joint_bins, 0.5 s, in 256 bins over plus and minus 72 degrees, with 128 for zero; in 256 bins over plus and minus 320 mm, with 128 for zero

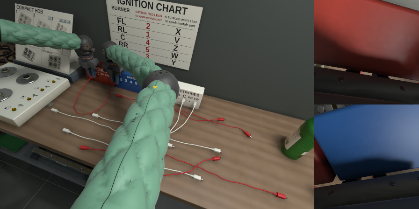R joints 83 1 -96 52 -93 80 -126, 958 154 55, 0 0 -100, -4 -100 0, 19. L joints 95 35 -118 70 102 -67 30, 965 318 55, 2 0 -100, -4 -100 0, 19. Torso joints 845. Base. Camera 231 -292 663, 71 16 -69, 29 -96 7

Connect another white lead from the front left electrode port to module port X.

132 136 129 142 129 131 139 65 133 131 128 136 128 125 139 65 129 128 128 128
